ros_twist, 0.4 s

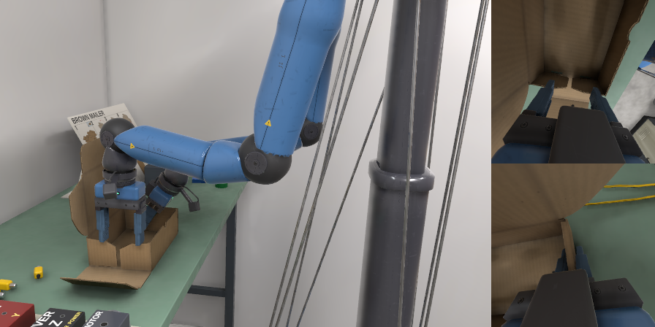R 505 -88 25, 55 0 -83, 3 -100 2, 14. L 470 126 78, 1 0 -100, -100 -2 -1, 71. Base. Camera 74 984 478, 14 -96 -24, -99 -15 3

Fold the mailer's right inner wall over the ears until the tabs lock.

right_twist: {linear: {x: -0.001, y: -0.002, z: 0.006}, angular: {x: 0.00, y: -0.01, z: 0.00}}
right_gripper: {position: 0.004}
left_twist: {linear: {x: 0.000, y: 0.000, z: 0.000}, angular: {x: 0.00, y: 0.00, z: 0.00}}
left_gripper: {position: 0.073}
cmd_vel: {linear: {x: 0.000, y: 0.000}, angular: {z: 0.002}}
